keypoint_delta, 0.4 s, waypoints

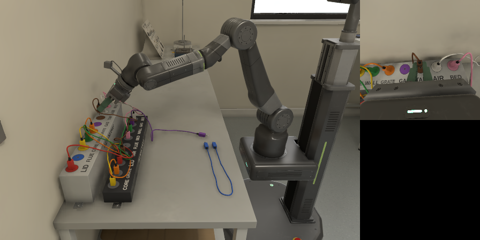R -297 422 910, -71 70 -1, -1 0 100, 13. Base. Camera 567, 0 46 89, 100 0 0

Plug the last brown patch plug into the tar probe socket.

R499509500502502513502502487 B500500500
